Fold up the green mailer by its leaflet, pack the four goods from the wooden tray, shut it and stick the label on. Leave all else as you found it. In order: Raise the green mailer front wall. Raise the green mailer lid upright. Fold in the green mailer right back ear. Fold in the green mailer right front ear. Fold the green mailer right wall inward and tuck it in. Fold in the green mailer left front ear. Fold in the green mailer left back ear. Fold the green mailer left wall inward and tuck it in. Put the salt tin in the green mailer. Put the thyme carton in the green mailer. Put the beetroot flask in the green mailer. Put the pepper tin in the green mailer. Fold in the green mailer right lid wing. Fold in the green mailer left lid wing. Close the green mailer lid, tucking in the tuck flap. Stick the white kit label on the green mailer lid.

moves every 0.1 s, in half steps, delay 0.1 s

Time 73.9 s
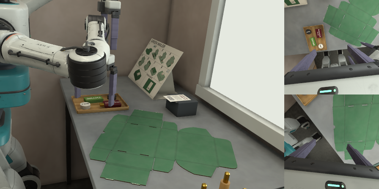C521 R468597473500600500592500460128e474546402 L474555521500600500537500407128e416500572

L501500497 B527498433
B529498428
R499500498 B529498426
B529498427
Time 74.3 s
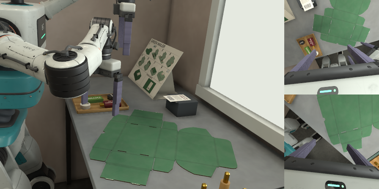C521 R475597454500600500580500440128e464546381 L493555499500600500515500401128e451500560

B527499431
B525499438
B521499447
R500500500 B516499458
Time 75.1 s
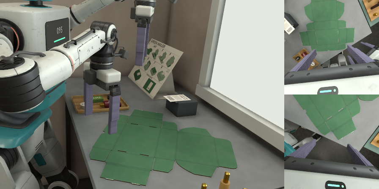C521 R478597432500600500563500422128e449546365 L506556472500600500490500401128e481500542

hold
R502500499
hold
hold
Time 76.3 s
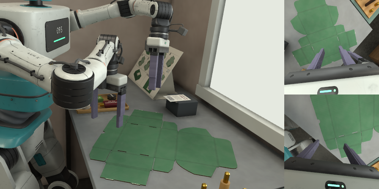C521 R481612466502600499588497452090e472554393 L523587478500597478461479410040e489521560

R507548609501462497500 L557600519480528494469
R507548609501464497500 L554600518480528494500
R507546602500466496500 L554600518478528495491
R505532572501476497500 L556600517478528495500
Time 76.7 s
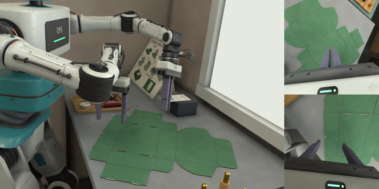C521 R482622487504600498597496475090e477558410 L534606481497593464444469423000e491535564

R502516537502488499500 L551594517481528496500
R502506511 L534566509488520496500
R501502502502498499500 L517532504492510495500
L507508500
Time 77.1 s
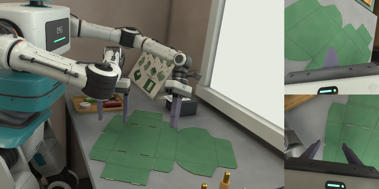C521 R483625494505600499598495483090e479560420 L543623484492588454432461438000e491552562

L503502501
hold
hold
R500520500 L500528500e502508492
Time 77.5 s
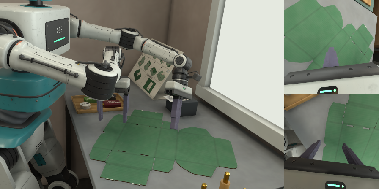C521 R483625494505600499598495483090e479560420 L543624484492588453431461439000e491553562

R503542501 L499554503e501522487
R504548500 L498554501e497524492
R503540501 L501536502
R504528500 L500526500
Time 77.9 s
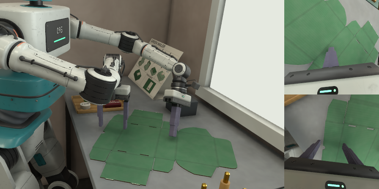C521 R484633494505600499598495483090e478563420 L543633484492588453431461439000e491556560

R507520500 L500524500
R509510499 L500526500
R511506498 L500526500
R517506497
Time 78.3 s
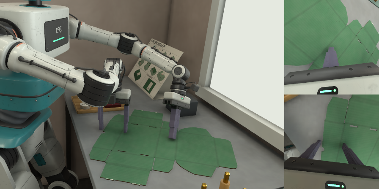C521 R484636494505600499599495484090e477565420 L543635484492588453431461439000e490558560

R521504496e503490498 L500526500503500501500
R521496496500502496500
R517486497497502492500
R512472497497502488500
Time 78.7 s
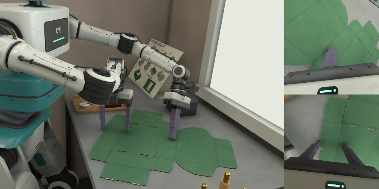C521 R486636494505600499599495484091e478564420 L543635484492588453431461439000e490558559

R517464497498502482500
R521456496497500476500
R530450495495500470500
R539448494495502465500
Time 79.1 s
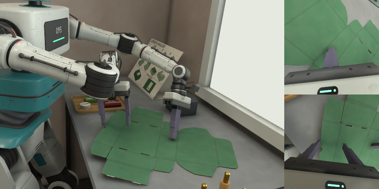C521 R487626494520598497597480484092e479558421 L544635484493588453431462439000e491558559

R550450492495502463500
R559458489495502465500 L491528501
R561468488495502473507
R525490494497502481500
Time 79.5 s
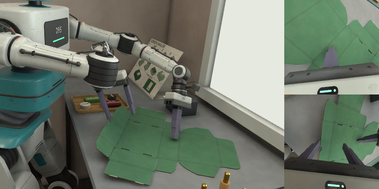C521 R493618493536593494592463485091e480553422 L545635484495588453431463438000e491558559

R467512504
R436530512
R443542510
R465546505
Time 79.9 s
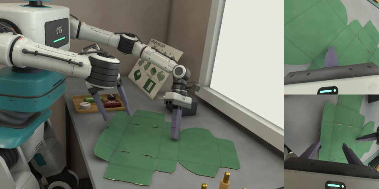C521 R485623494542591493589458485090e480556427 L545635484494588452431462438000e491558559

R488542500
R506534498
R515522498
R524502497
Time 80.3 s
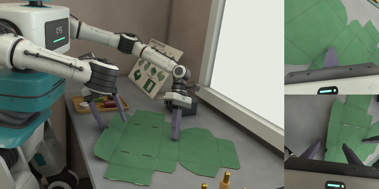C521 R485629494542591493589458485090e479559428 L545635484495588452431462438000e491558559

R532482494e504478488
R532460494
R530442495
R533426496
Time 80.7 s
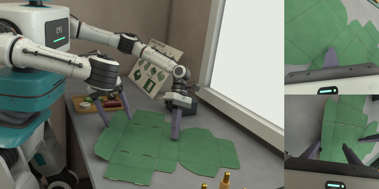C521 R490624493541591493590458485090e480556425 L545635484495588452431462438000e490558559

R542416495
R554410492
R565410490
R575416488
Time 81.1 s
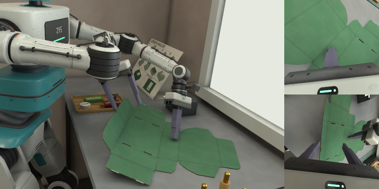C521 R499606492541591493590459485091e481547422 L545635484495588452431462438000e490558559

R584424487
R592436485
R592448485
R584462487
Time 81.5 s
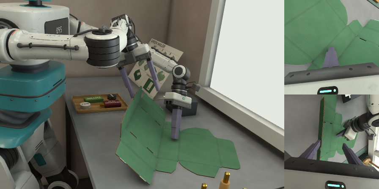C521 R518589489540591493590459485090e481537419 L545635484495588452431462438000e490558559

R572476487e498478501
R562484489e498484501
R550490492
R494510502
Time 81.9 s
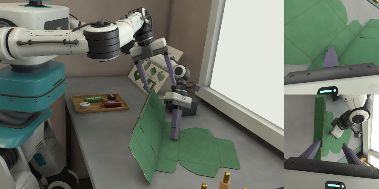C521 R529584487540591493590459485090e480533420 L545635484495588452431462438000e490558559

R434530511
R404550516
R401564515
R407576514
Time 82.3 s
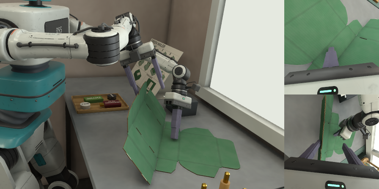C521 R512592490542591493589458485090e481538419 L545635484494588452431462438000e491558559

R415584511
R422588511e500544519
R429590512e499542524
R443588510
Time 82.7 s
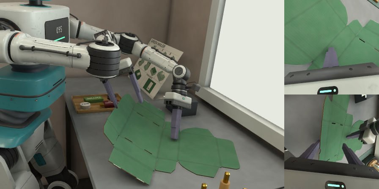C521 R497608492542590493589457485090e481545422 L545635484494588453431462438000e490558559

R455584507
R470576505
R481566503
R493540500
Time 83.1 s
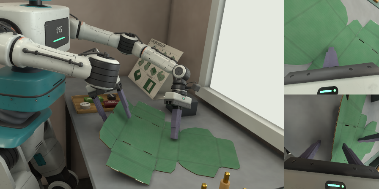C521 R488626494542591493589458485090e480555426 L545635484494588453431462438000e490558559

hold
hold
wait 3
R503502501
hold
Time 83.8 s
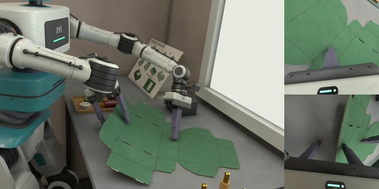C521 R488629494542591493589458485090e479558426 L545635484494588453431462438000e490558559

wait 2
R511500498 L491514501
R518500498 L494502499
R513500499 L499490498
L498476501500498504500
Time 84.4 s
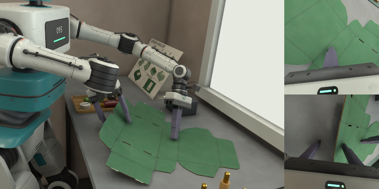C521 R489629493541591493589458485090e479558426 L545635484493588453431462438000e491558558

L480448517492482514500
L455428538487466527500
L430442558485458533500e465478621
L417472567484458534500e448490627
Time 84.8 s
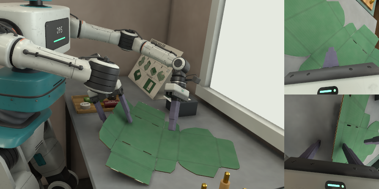C521 R490629493541591493589458485090e480558426 L539623489490584447448450431000e487553575

L416514562484458534500e438512612
L424546552485460533500
L448558533489474524500
L474552514495490510500
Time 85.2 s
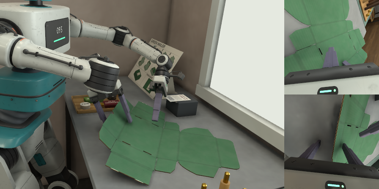C521 R490629493541591493589458485090e480558426 L524626501489576436480436426000e477556592

L489542502
R502500499 L496534500
R506490498 L498526501500500500500
R515478498 L498530501
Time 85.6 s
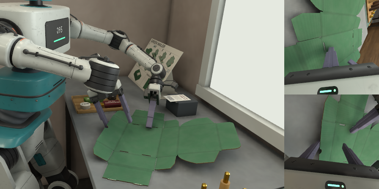C521 R490629493542591493589458485090e480558426 L520634502489574434487433427000e475561594

R526466496 L498530501
R535460495
R546462495
R554470492
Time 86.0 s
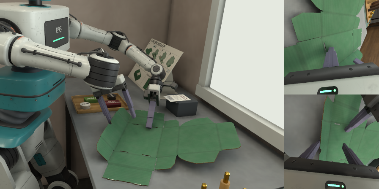C521 R495621492541591493589458485091e480553423 L520635502489573433487432428000e474562594

R560482490
R563494491
R565508490e500492493
R563520491
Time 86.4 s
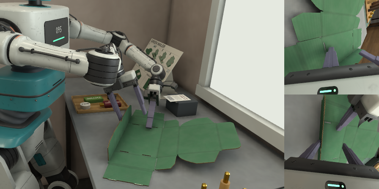C521 R505618491541591493590459485091e480551420 L520635502489573433487432428000e474562594

R556534491
R550540492
R536536494
R530530495
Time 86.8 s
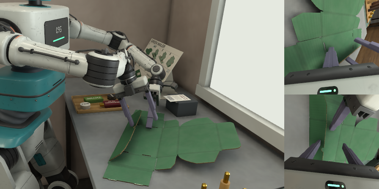C521 R515622489540591493590459485091e480552419 L520635502489573433487432428000e474562594

R529532494
R527532495
R526530496
hold
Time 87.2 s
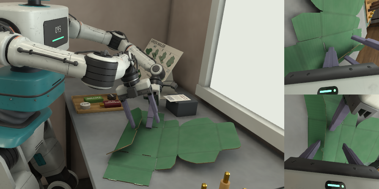C521 R517624489538592494591462485091e480553419 L520635502489573433486432428000e474562594

R523526495498502489500
hold
hold
hold
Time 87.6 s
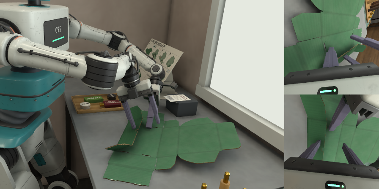C521 R517625489538592493591461485091e480553420 L520635502489573433486432428000e474562594

hold
hold
hold
hold
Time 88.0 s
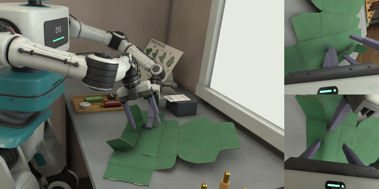C521 R518626489539592493591461485091e480554420 L520635502489573433487432428000e474562594

hold
hold
hold
hold
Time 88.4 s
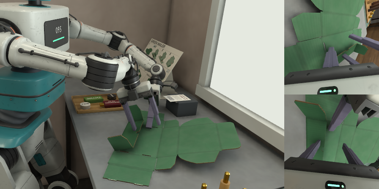C521 R518626489539592493591460485091e480554420 L520635502489573433487432428000e474562594

hold
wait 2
R512506497
R497486499
R481464503
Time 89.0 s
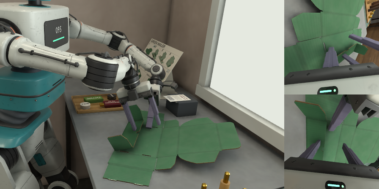C521 R518626489539592493590460485091e480554420 L520635502489573433487432428000e474562594

R465456505
R453458508500502500490 L498526501
R444454505503504505500e503472501 L498516501
R443448496506506510479e501474483 L498502501506500501510
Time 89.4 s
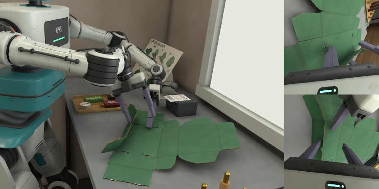C521 R511617490541591493590458484090e480550420 L520635502489573433487432428000e474562594

R470448460519518512500e492488434 L498484501504500500509e504482502
R504452424531532511472e477498385 L497468502502498503516e502474506
R529462404535538511500 L497458502500482526500
R543476400535538511489 L489462505500466549516
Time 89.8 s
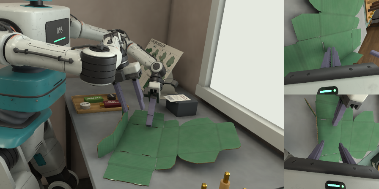C521 R505605479533594503588470463058e475547399 L520630503488574434491433427011e475558595

R551488401535538511500 L485468510499458558500
R555494404536540508489 L478474514498458560509
R562498407536540508500 L472482515498458560500
R567504408534538509488 L469490515498458560510e484494520
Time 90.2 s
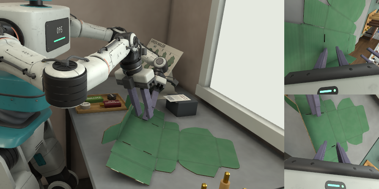C521 R515602460530594518576488436036e465551380 L517624505479567429536438430035e474557597

R571512410536538508500 L467504516499458562500e483502518
R573516414536540508489 L472516515499458562507e482510516
R576524419536540508500 L479528511498458560500e480530510
R581532425536540508487 L487536506499460558500e477548505
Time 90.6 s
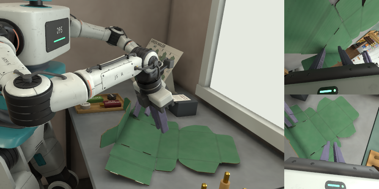C521 R532604438532588536551516415013e451557368 L509625508475555420583470453052e469559601

R584542435536540508500 L494538502499466548500e481548500
R587552447536540508500 L497538499501474535500e483546496
R586562464536538508500 L500534500500486519500e489538493
R575562481530536507500 L500532500e496528490
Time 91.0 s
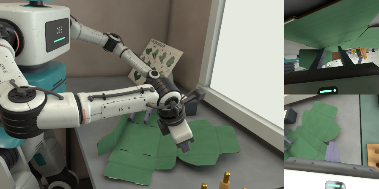C521 R548612426538580547527540412000e451562370 L508632509477548415596497473052e466567601

R545542493518522503500 L501528502
R517514501 L498536504
R503502505500502500500 L494536506
hold
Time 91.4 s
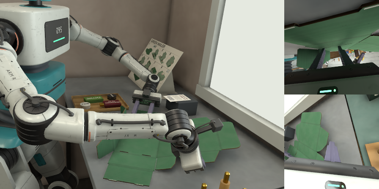C521 R558620422544573552511554416000e454568375 L509633508478544413597498474052e465571600

hold
hold
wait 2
R504502502
hold
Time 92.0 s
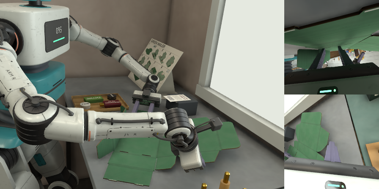C521 R558621423544573552510553416000e454568375 L509633508478543413597498474052e465572600

R504504502
hold
hold
hold
R514524515500498500500
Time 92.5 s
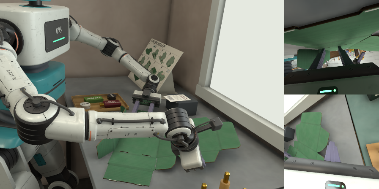C521 R558621423544573552510553416000e454568375 L509633508478543413597498474052e465572600

R526544531500496500500
R530552540
R528546537498498501500
R522536531
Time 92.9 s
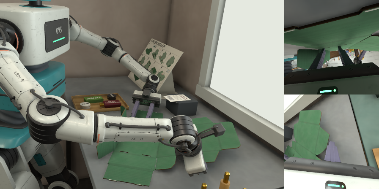C521 R563629429543573553512553416000e461572385 L509633508478543413597498474052e465572600

R517522527501500502500
R503496519508498505500
R490470514514494508500
R482456516518492510500
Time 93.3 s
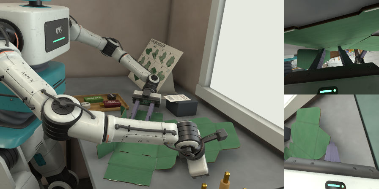C521 R564631433540572556512557418000e463572388 L509633508478543413597498474052e465571600

R479454516520492513500e505482497
R470450519523494526500
R460446523526496538500
R447454536522496550500
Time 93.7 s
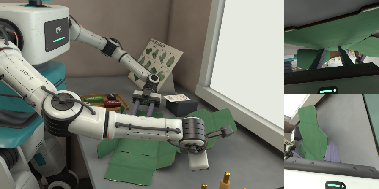C521 R558620436528567569506570429000e466568389 L509633508478543413597498474052e465571600

R438468548516498559500
R432480557505498556500
R429492556495498548500
R432500562486494535500
